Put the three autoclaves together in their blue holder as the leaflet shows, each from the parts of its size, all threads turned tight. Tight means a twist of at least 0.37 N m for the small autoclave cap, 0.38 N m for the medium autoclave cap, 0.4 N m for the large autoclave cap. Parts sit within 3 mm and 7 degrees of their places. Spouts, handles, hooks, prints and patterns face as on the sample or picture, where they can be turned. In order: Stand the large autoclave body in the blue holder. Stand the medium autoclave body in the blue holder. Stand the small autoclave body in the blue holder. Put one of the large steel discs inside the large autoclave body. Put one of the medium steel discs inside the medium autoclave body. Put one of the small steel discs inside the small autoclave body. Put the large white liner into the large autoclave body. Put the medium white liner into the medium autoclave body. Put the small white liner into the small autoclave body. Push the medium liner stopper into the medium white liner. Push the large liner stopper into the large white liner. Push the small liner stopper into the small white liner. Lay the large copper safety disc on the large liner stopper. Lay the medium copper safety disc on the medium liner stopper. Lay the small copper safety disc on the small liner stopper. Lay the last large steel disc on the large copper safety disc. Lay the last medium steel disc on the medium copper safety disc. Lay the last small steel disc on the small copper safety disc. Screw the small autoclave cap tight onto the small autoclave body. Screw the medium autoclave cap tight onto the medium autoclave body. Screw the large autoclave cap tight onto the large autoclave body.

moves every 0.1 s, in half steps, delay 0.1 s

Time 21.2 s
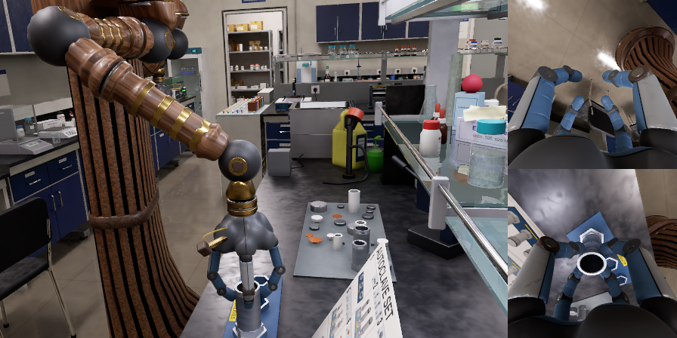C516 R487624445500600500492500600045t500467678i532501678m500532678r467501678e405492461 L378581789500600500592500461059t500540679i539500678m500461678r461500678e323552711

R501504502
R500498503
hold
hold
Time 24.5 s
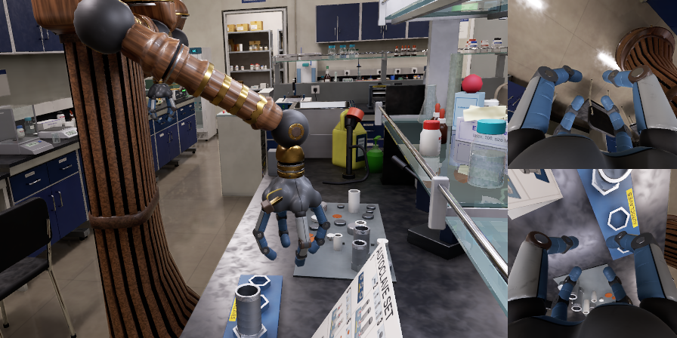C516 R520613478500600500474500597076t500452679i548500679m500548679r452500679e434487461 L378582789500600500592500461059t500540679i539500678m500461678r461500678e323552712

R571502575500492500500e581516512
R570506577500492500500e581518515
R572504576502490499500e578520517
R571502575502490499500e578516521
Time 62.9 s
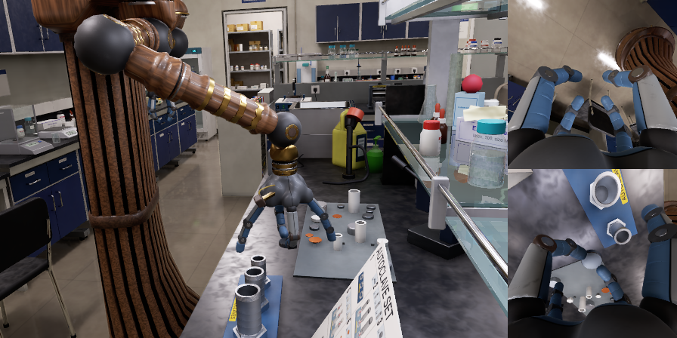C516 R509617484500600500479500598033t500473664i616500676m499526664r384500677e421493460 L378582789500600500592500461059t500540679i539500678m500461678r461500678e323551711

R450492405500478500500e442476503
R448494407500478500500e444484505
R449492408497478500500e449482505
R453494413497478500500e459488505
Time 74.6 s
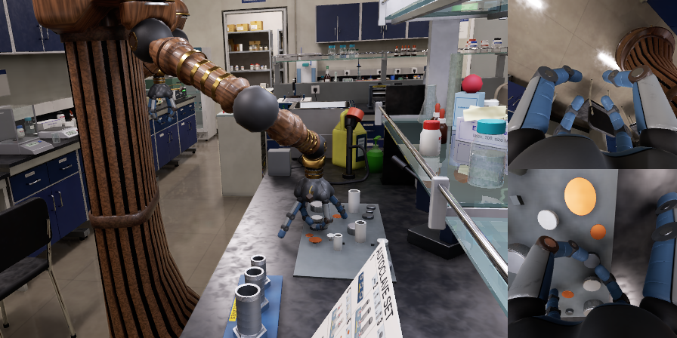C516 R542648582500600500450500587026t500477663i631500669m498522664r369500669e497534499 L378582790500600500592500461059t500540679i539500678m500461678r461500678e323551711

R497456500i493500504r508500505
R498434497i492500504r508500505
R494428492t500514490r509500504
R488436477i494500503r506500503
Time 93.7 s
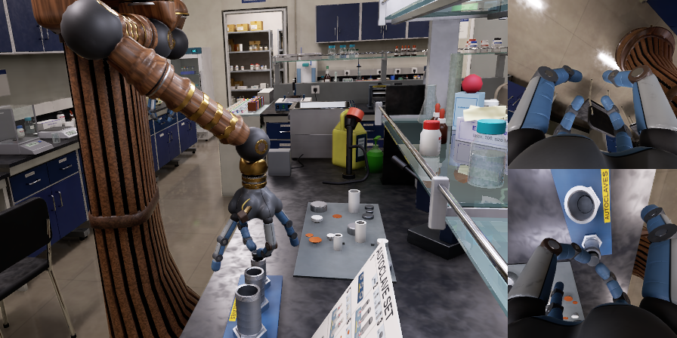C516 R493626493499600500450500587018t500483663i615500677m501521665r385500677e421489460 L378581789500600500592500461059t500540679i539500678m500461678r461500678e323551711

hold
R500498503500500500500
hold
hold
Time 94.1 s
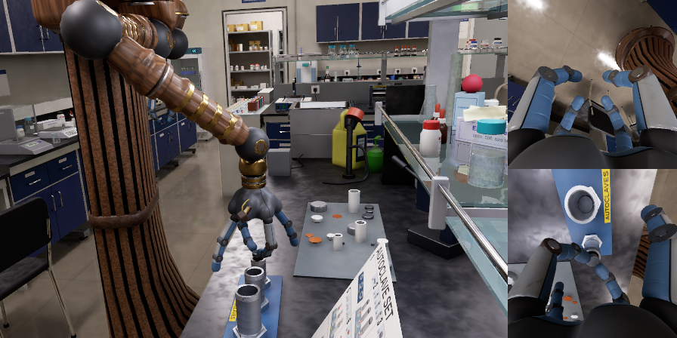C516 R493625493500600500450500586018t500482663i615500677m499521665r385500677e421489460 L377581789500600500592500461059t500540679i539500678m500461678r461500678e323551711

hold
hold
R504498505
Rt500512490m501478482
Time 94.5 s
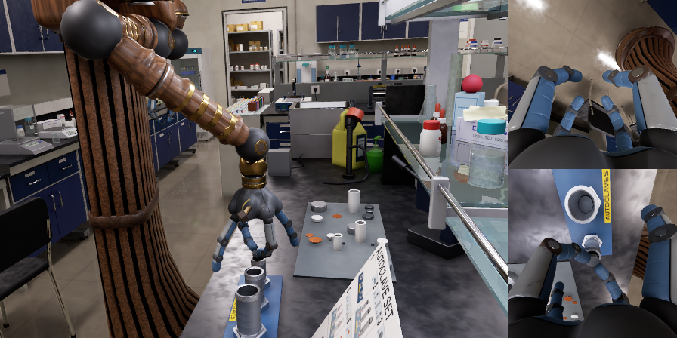C516 R494625494500600500450500586018t500482663i615500677m499521665r385500677e421489460 L377581789500600500592500461059t500540679i539500678m500461678r461500678e323551711

hold
hold
hold
hold
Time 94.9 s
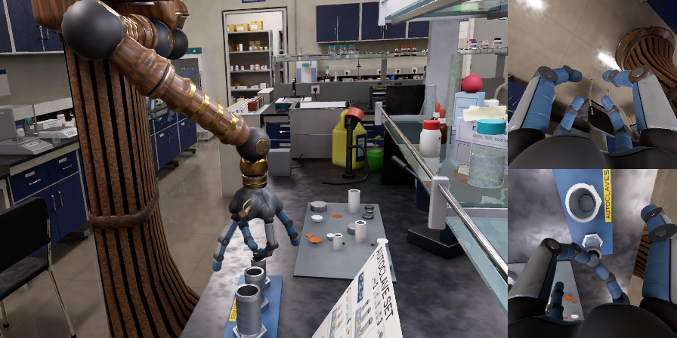C516 R494625494500600500450500586018t500482663i615500677m500521665r385500677e422489460 L378581789500600500592500461059t500540679i539500678m500461678r461500678e323551711

hold
R501502502
R500506500
R500508500
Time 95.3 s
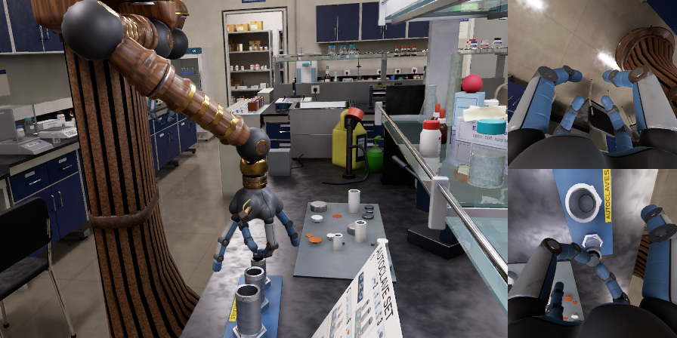C516 R494627494500600500450500586018t500482663i615500677m500521665r385500677e422490460 L378581789500600500592500461059t500540679i539500678m500461678r461500678e323551711

R500510500
R500512503
R500510503
R501506502
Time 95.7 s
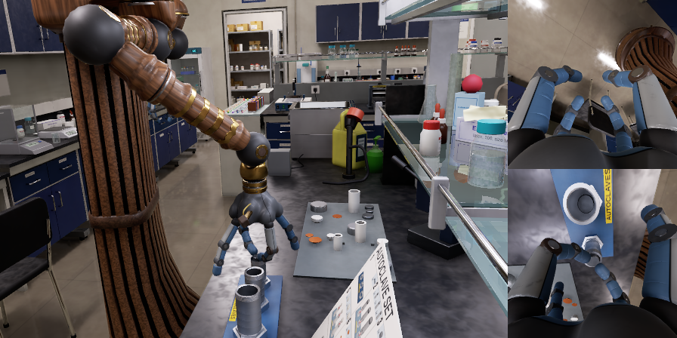C516 R494629494500600500450500586018t500482663i615500677m500521665r385500677e422492460 L378581789500600500592500461059t500540679i539500678m500461678r461500678e323551711

hold
hold
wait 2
R500500503
hold
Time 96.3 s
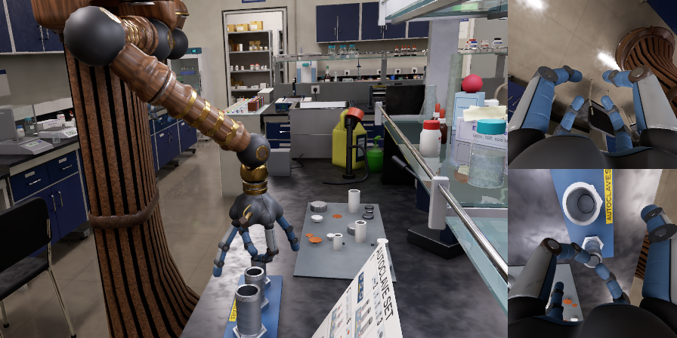C516 R494629494500600500450500586019t500482663i615500677m501520664r385500677e422492460 L378581789500600500592500461059t500540679i539500678m500461678r461500678e323551711

hold
hold
hold
Rt500506496m499488492
R500500503500498500500t500501500m500499500
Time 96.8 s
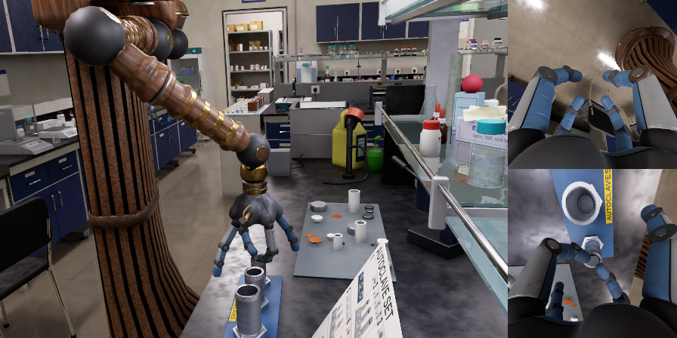C516 R494629494500600500450500586019t500482663i615500677m501520664r385500677e422492460 L377581789500600500592500461059t500540679i539500678m500461678r461500678e323551711

Rt500499500m500501500
R501500502500498500500t500498499m500502500
Rt500497499m500503500
R501496502500498500500m500504501
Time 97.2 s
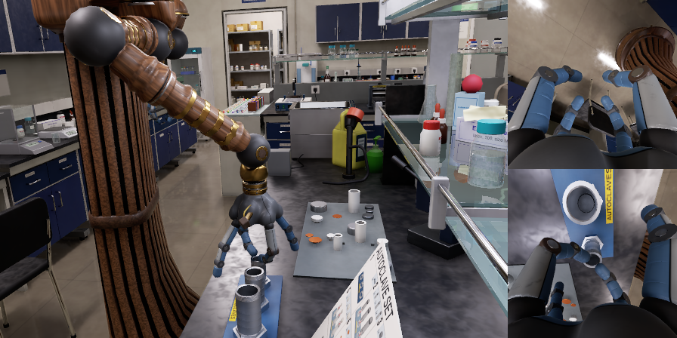C516 R494629494500600500448500586023t500479663i615500677m501522664r385500677e422492460 L378581789500600500592500461059t500540679i539500678m500461678r461500678e323551711

R500486503
R499478506t500499500i509500496m500501500r491500496
R502472516i519500490m499499499r483500491
R508472531i520500488r483500490
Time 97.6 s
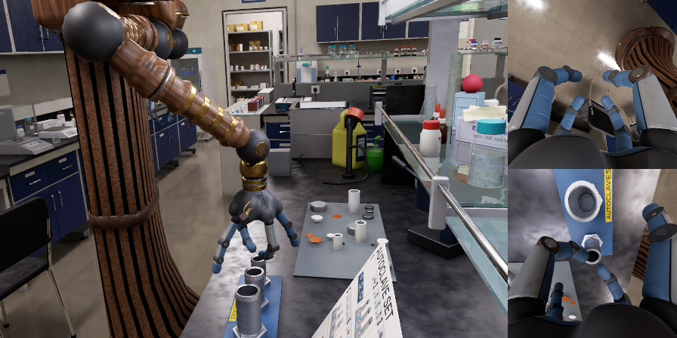C516 R494625495500600500448500585026t500478663i625500673m501523664r376500674e422489460 L377581789500600500592500461059t500540679i539500678m500461678r461500678e323551711

R514482549i517500488r485500490
R515494561i513500491r487500490
R514498559i509500493r489500491
R513500548
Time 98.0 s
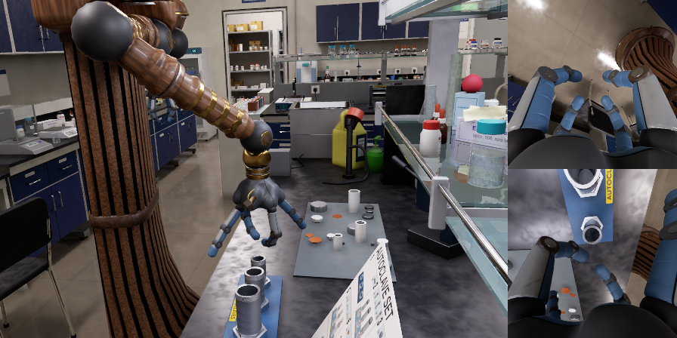C516 R497623507500600500448500585025t500478663i643500660m500523663r358500661e428491460 L378581789500600500592500461059t500540679i539500678m500461678r461500678e323551711

R507500532r496500496
R504500522i501500499
hold
hold
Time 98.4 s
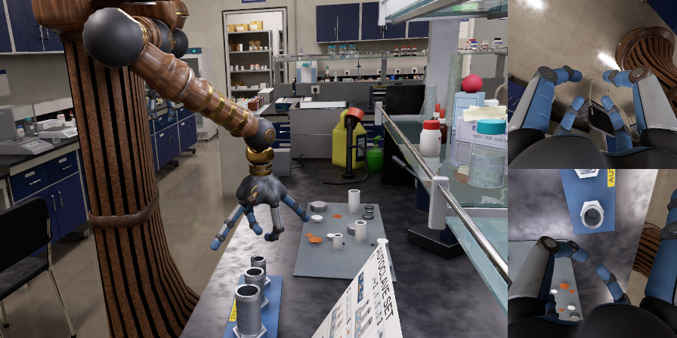C516 R498623512500600500448500585025t500478663i645500658m500523663r355500658e431493460 L378581789500600500592500461059t500540679i539500678m500461678r461500678e323551711

hold
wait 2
Rt500497503i499500501m500503502r501500502
Rt500478514i490500508m500521513r510500508
Rt500450520i478500516m500551520r523500516
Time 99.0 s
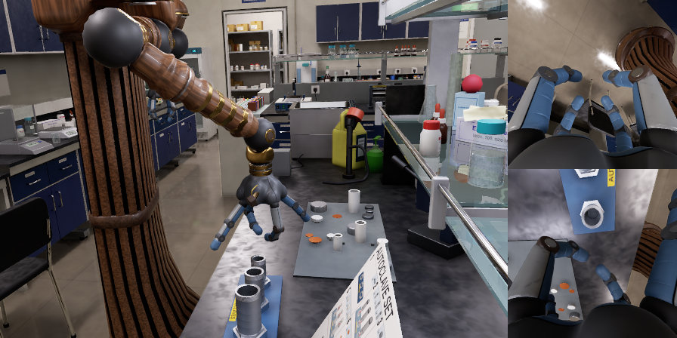C516 R498623512500600500448500585030t500475665i645500658m500525665r355500658e430493460 L378581789500600500592500461059t500540679i539500678m500461678r461500678e323551711

Rt500433513i470500518m500571513r530500518
Rt500442501i474500513m500564501r525500513
Rt500463495m500539495r515500507
Rt500483496
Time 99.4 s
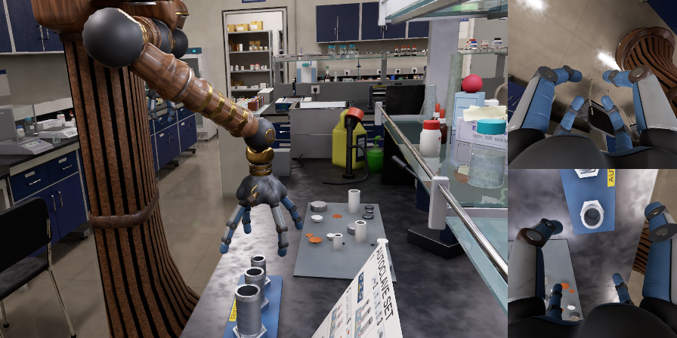C516 R498623512500600500448500585179t500401682i613500678m500600681r386500677e430493460 L378581789500600500592500461059t500540679i539500678m500461678r461500678e323551711

hold
hold
R505492506t500502500i498500500m500499500r502500500
R511484514t500514500i492500500m500494500r507500500
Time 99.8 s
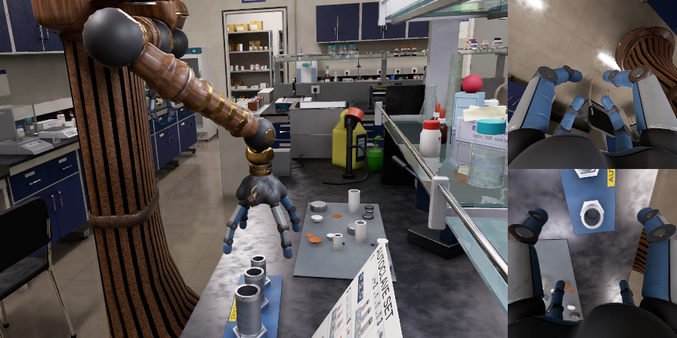C516 R498623512500600500448500585195t500390679i610500679m500609679r390500679e431493460 L378581789500600500592500461059t500540679i539500678m500461678r461500678e323551711

R523486530t500512500i488500500m500488500r512500500
R539492549t500509500i488500500m500489500r511500500
R549496563t500505500i488500500m500489500r511500500
R557500570t500505500i488500500m500489500r511500500
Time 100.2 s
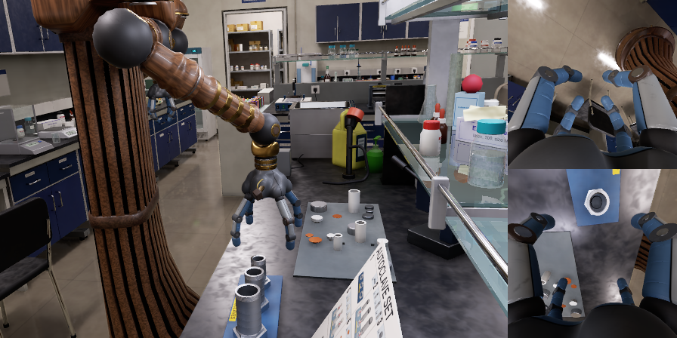C516 R504620519500600500448500585172t500404679i596500679m500597679r403500679e441495462 L377581789500600500592500461059t500540679i539500678m500461678r461500678e323551711

R561500575t500504500i488500500m500489500r511500500
R558500574t500505500i488500500m500489500r511500500
R558500574t500507500i488500500m500489500r511500500
R557500573t500508499i488500500m500489499r511500499e585524534
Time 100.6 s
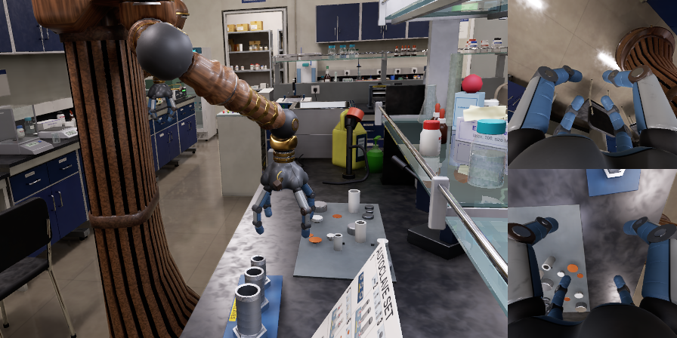C516 R517621536499600500448500585152t500411679i581500679m500583679r417500679e460503467 L378581789500600500592500461059t500540679i539500678m500461678r461500678e323551711

R558498571t500509500i488500500m500489500r511500500
R557498573499502498500t500509500i488500500m500488500r512500500
R558500574t500509500i488500500m500488500r512500500
R557500573t500509500i488500500m500488500r512500500
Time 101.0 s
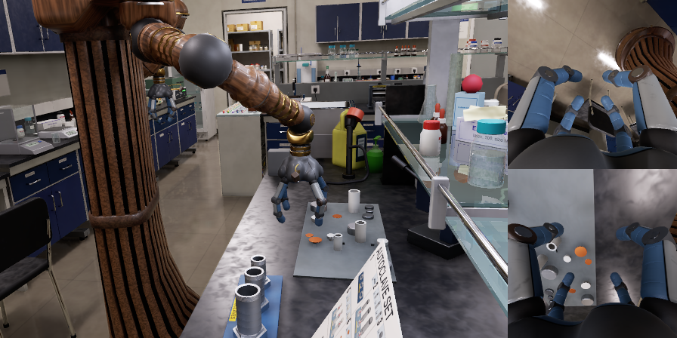C516 R530621552500600499449500586126t500423679i566500679m500569679r431500679e478508476 L378582789500600500592500461059t500540679i539500678m500461678r461500678e323551711

R557498573502500499500t500510500i488500500m500488500r512500500
R558498571t500511500i488500500m500488500r512500500
R557500573t500512500i488500500m500488500r512500500e570510557
R557500573t500512500i488500500m500488500r512500500e567510560
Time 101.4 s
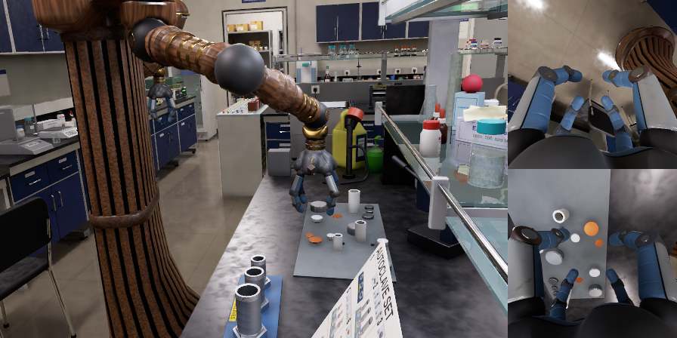C516 R544621568499600500449500586098t500436679i552500679m500554679r446500679e494512488 L378582789500600500592500461059t500540679i539500678m500461678r461500678e323551711

R555498571t500512500i488500500m500488500r512500500e560514560
R555498571t500513500i489500500m500487500r512500500e557514563
R555498571t500513500i495500500m500494500r506500500
R555498571t500513500i496500500m500494500r506500500
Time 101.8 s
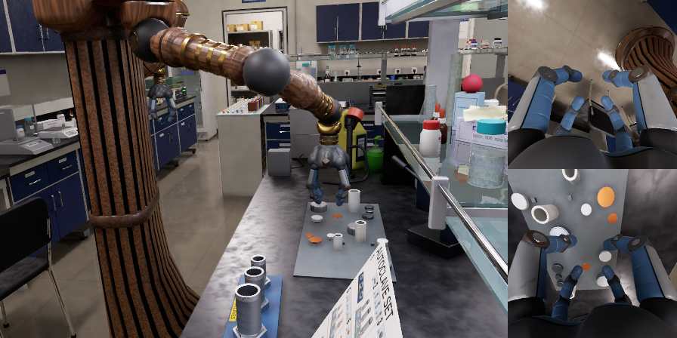C516 R557621584499600500449500586067t500452679i538500679m500539679r460500679e508515503 L378582790500600500592500461059t500540679i539500678m500461678r461500678e323551711

R557498570t500502499i496500499m500496499r504500499
R555500571t500507497i487500495m500485495r515500495
R555500571t500505500i499500500m500499500r502500500e545506577
R556498568500502497500t500507498i493500497m500493497r507500497e543500578
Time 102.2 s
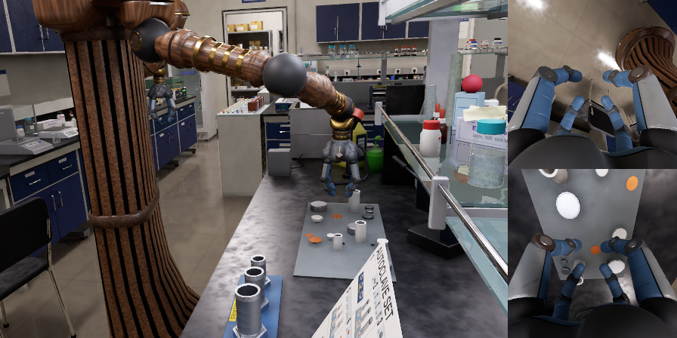C516 R571621602499600500449500586046t500464677i529500676m500529677r470500677e518518519 L378582790500600500592500461059t500540679i539500678m500461678r461500678e323551711

R549498563t500498501i506500502m500506502r494500502
R545498557t500500501i502500501m500501501r499500501
R536500545i506500502m500506502r495500502
R527504532t500501501m500503501
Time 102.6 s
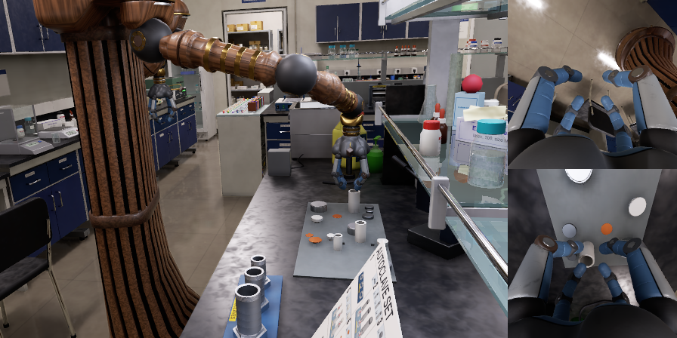C516 R581621614500600500449500586048t500464678i532500678m500532678r467500678e525519534 L378582790500600500592500461059t500540679i539500678m500461678r461500678e323551711

R514508519
R506508508
hold
R498500497
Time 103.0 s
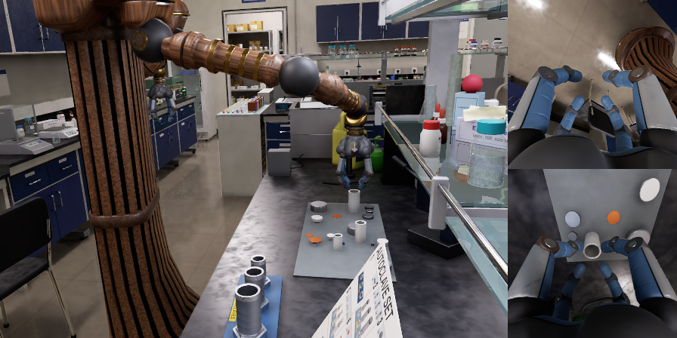C516 R584623618500600500449500586050t500465679i535500678m500535679r465500679e526520538 L378582790500600500592500461059t500540679i539500678m500461678r461500678e323551711

hold
hold
hold
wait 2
R498498494
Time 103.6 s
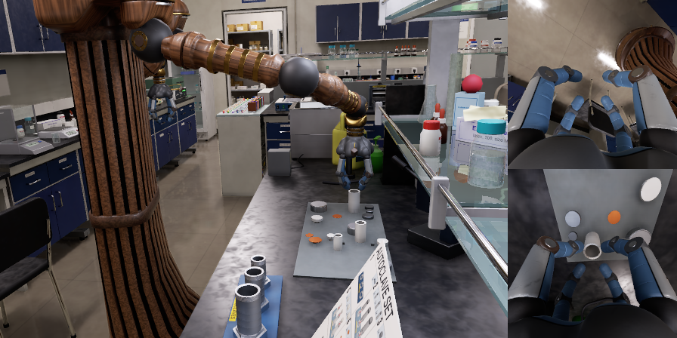C516 R584623618500600500449500586050t500465679i535500678m500535679r465500679e525520538 L378582790500600500592500461059t500540679i539500678m500461678r461500678e323551711

hold
R496498495
hold
hold
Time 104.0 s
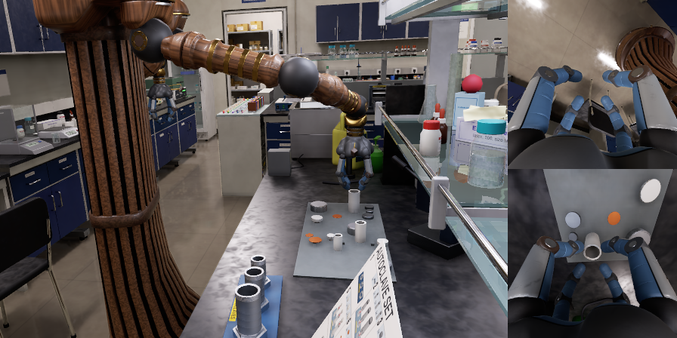C516 R584623617500600500449500586050t500465679i535500678m500535679r465500679e525520537 L378582790500600500592500461059t500540679i539500678m500461678r461500678e323551711

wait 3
R499508498
R499518498
R497526500e501510512
R497528500
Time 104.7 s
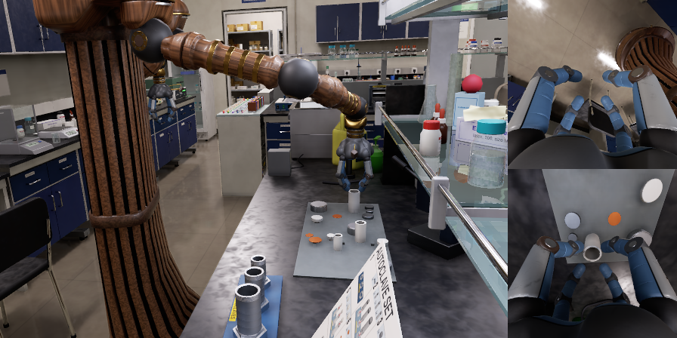C516 R584627618500600500449500586050t500465679i535500678m500535679r465500679e525522539 L378582790500600500592500461059t500540679i539500678m500461678r461500678e323551711

R499522498500500500500
R499514498
R497506500
hold
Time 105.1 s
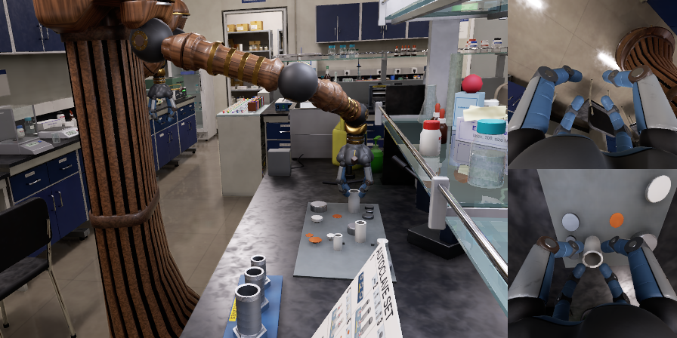C516 R584631618500600500449500586050t500465679i535500678m500535679r465500679e525524540 L378582790500600500592500461059t500540679i539500678m500461678r461500678e323551711

hold
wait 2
Rt500506499i496500500m500495500r504500500
R499498498500502500500t500506499
Rt500505500i496500500m500495500r504500500
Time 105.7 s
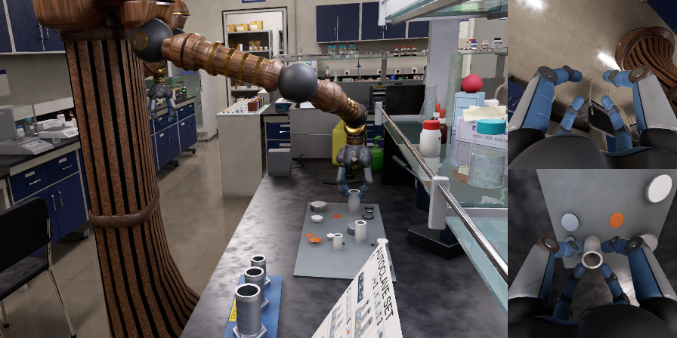C516 R584631618500600500450500586045t500468679i533500678m500533679r467500679e525524540 L378582790500600500592500461059t500540679i539500678m500461678r461500678e323551711

R498498497500502500500t500504500i496500500m500495500r504500500
Rt500504500i496500500m500495500r504500500
R499498498500502500500t500499500i496500500m500499500r505500500
Ri499500500m500500499r500499500
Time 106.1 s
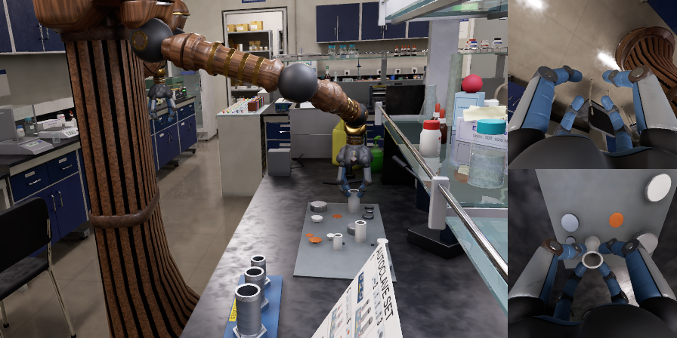C516 R584631618500600500451500587038t500472679i529500679m500529680r471500679e525524540 L378582790500600500592500461059t500540679i539500678m500461678r461500678e323551711

R499500498502502499500t500505498i495500498m500493497r505500498
R498496497t500509497i489500495m500487495r511500495
R498492497t500511495i485500492m500483492r515500492
R494482492i486500493
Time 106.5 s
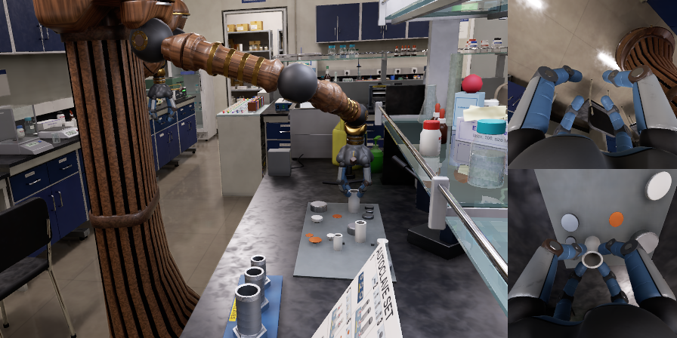C516 R584630618500600500452500588036t500472679i528500678m500528679r472500679e525524539 L378582790500600500592500461059t500540679i539500678m500461678r461500678e323551711

R488472481r514501493
R477470455
R461472431e478476427
R451474414e468476414
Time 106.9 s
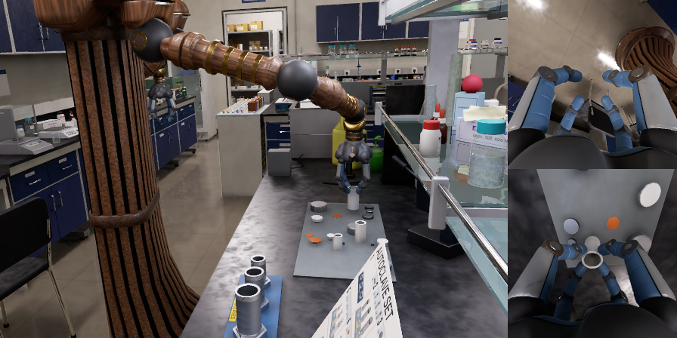C516 R581625611501600500452500588035t500473678i527500678m500527679r472499678e522520528 L378582790500600500592500461059t500540679i539500678m500461678r461500678e323551711

R447476405e459478408
R446482403e453482410
R447482405e449482415
R447482405e445480419
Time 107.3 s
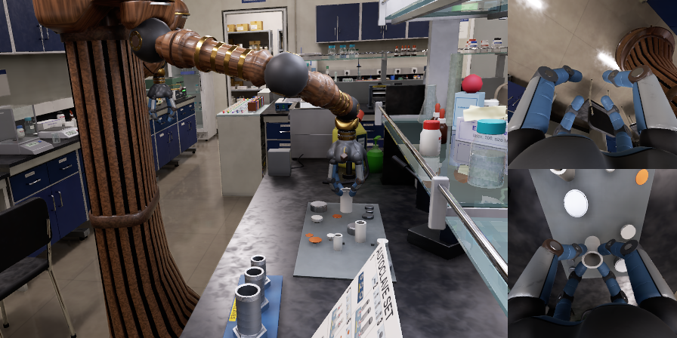C516 R568620588501600500452500588035t500473678i527500678m500527679r472499678e511515507 L378582790500600500592500461059t500540679i539500678m500461678r461500678e323551711

R447482405500498503500e443476423
R447482405
R445482406
R447482405
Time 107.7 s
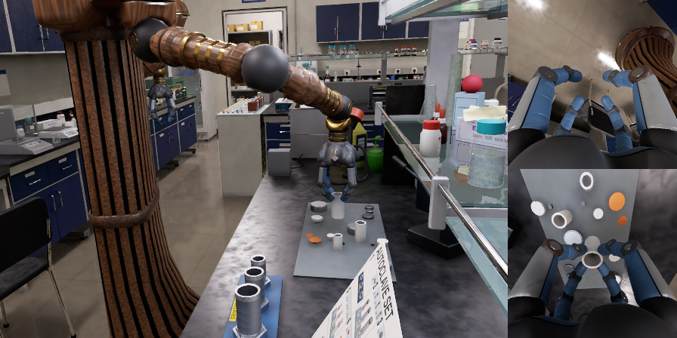C516 R558617570501600501451500587035t500473678i527500678m500527679r472499678e496510489 L378582790500600500592500461059t500540679i539500678m500461678r461500678e323551711

R447482405e429468438
R446482408
R448482407
R446484408
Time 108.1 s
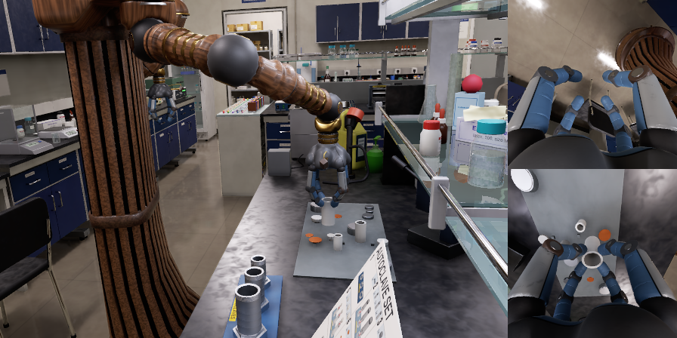C516 R546613549501600501451500587035t500473678i527500678m500527679r472499678e478504475 L378582789500600500592500461059t500540679i539500678m500461678r461500678e323551711

R446482408e417468455
R446480408e415460459
R448480407
R446482408498498501500
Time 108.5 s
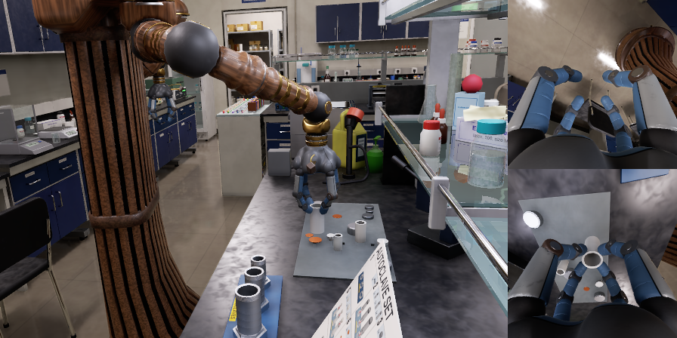C516 R534609528500600501451500587035t500473678i527500678m500527679r472499678e458497466 L378581789500600500592500461059t500540679i539500678m500461678r461500678e323551711

R446482408
R446482408
R446482408e414464485
R448482409e417466489
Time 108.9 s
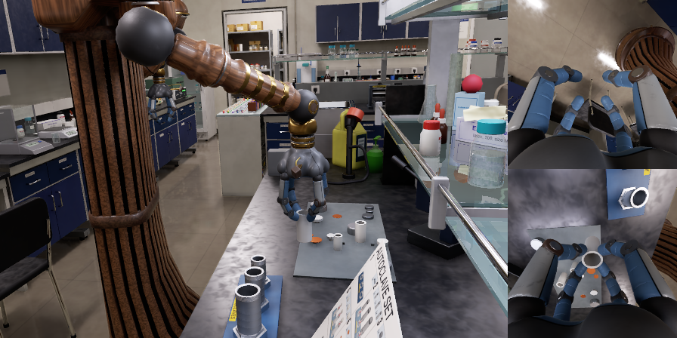C516 R522606507500600500451500587035t500473678i527500678m500527679r472499678e438490461 L378581789500600500592500461059t500540679i539500678m500461678r461500678e323551711

R449480408e421470494
R449482408t500510495i488499494m502484492r513501494e420470497
R448482409e426474501
R448482409e428478504
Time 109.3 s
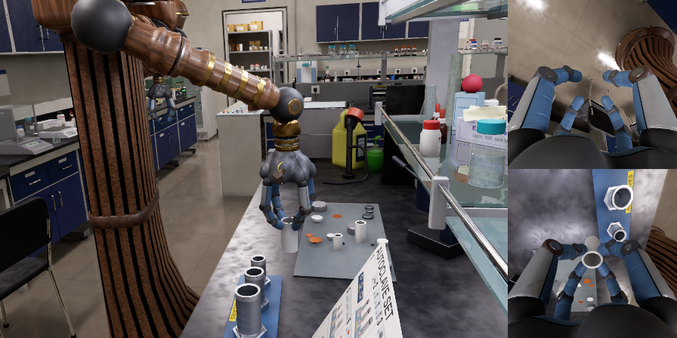C516 R511602486500600500450500587035t500473678i528500678m500527679r472500678e420484460 L378581789500600500592500461059t500540679i539500678m500461678r461500678e323551711

R449482408e432478506
R449482408e452460509
R449482408498498501500e463448510
R451486411e466456511
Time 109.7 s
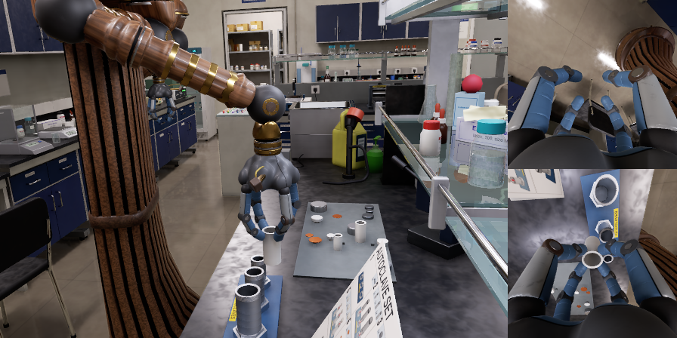C516 R499598465500600500450500587035t500473678i528500678m501527679r473500678e408476462 L377581789500600500592500461059t500540679i539500678m500461678r461500678e323551711

R453488417e478452511
R460492430e494454509
R471498447e502468506
R483506468i487501494m500484492e500488503
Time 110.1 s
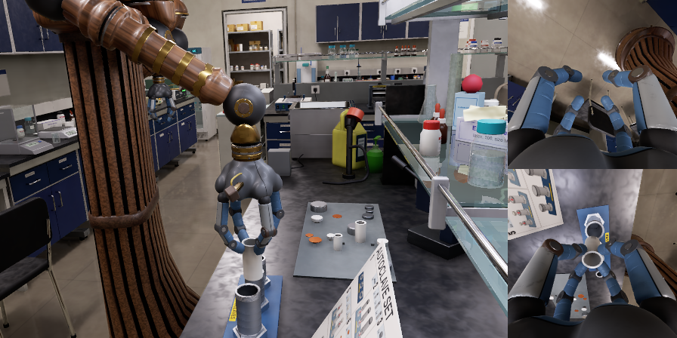C516 R489597447500600500450500586035t500473678i528500678m501527679r473500678e405468464 L377581789500600500592500461059t500540679i539500678m500461678r461500678e323551711

R492508486
R498504497
R500500500
hold
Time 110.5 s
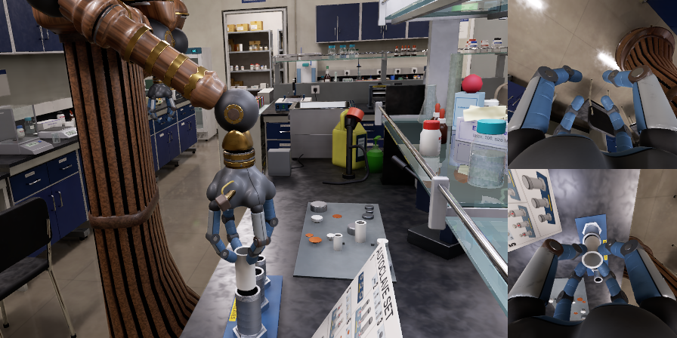C516 R487598444500600500450500586035t500473678i528500678m500527679r473500678e405468464 L377581789500600500592500461059t500540679i539500678m500461678r461500678e323551711

hold
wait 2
R504498505
R505498506
hold
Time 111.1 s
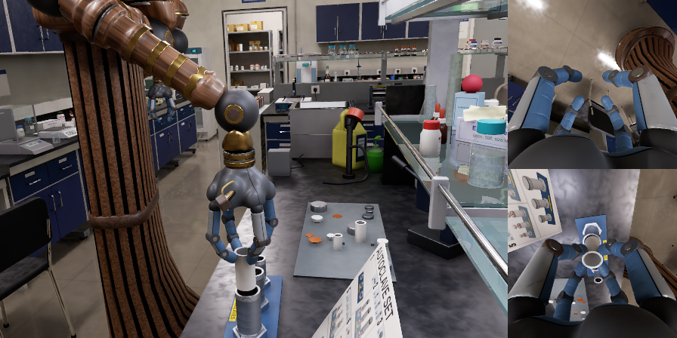C516 R487598444500600500450500586035t500473678i528500678m500527679r473500678e405468464 L377581789500600500592500461059t500540679i539500678m500461678r461500678e323551711

R501498504
hold
hold
hold
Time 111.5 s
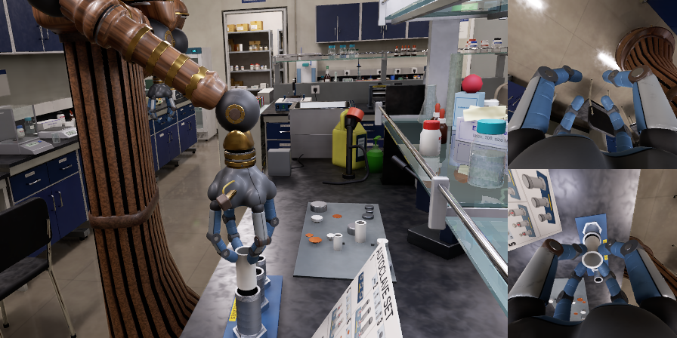C516 R487598444500600500450500586035t500473678i528500678m500527679r473500678e405468464 L377581789500600500592500461059t500540679i539500678m500461678r461500678e323551711

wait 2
R502504503
R504512502
R503512500e506506498
R501512502e506504498
R500514503e503510498
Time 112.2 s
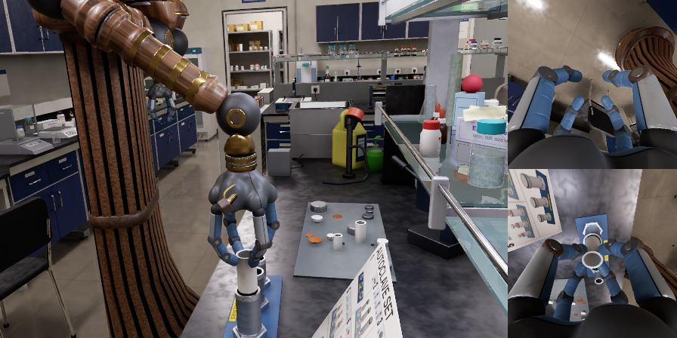C516 R488601444500600500450500586035t500473678i528500678m500527679r473500678e406470463 L377581789500600500592500461059t500540679i539500678m500461678r461500678e323551711

R500520503t500511495i488500495r512501495e502518496
R500534503e504524495
R501544502e508528494
R501546502e511530494
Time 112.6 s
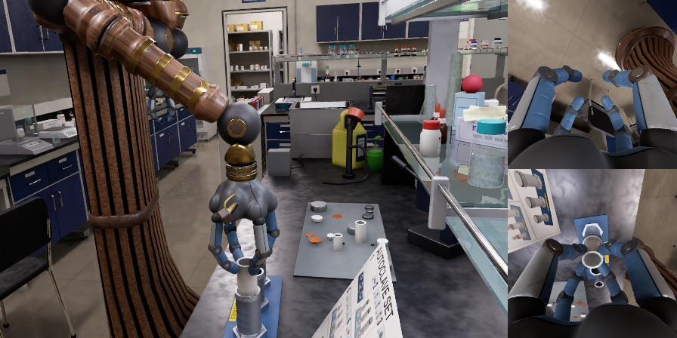C516 R488607444500600500450500586035t500473678i528500678m500527679r472500678e408475462 L377581789500600500592500461059t500540679i539500678m500461678r461500678e323551711

R501540502e509526496
R501528502
R500516503
R500506503
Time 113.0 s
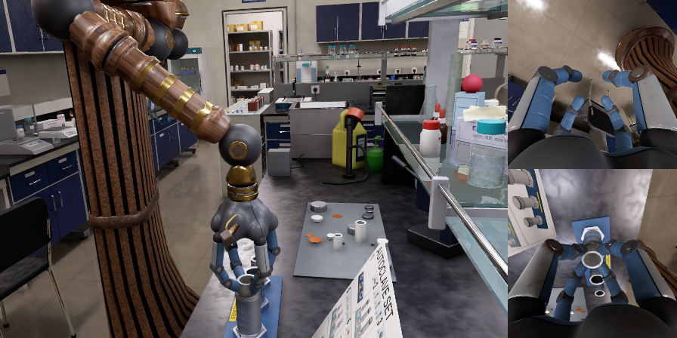C516 R488616444500600500450500586035t500473678i528500678m500527679r472500678e409480461 L378581789500600500592500461059t500540679i539500678m500461678r461500678e323551711

hold
hold
Rt500508496i491500496m500487494r509500496
R501498502500498500500t500503499i497500499m500496498r503500499
Rt500499500i501500500m500501500r499500500
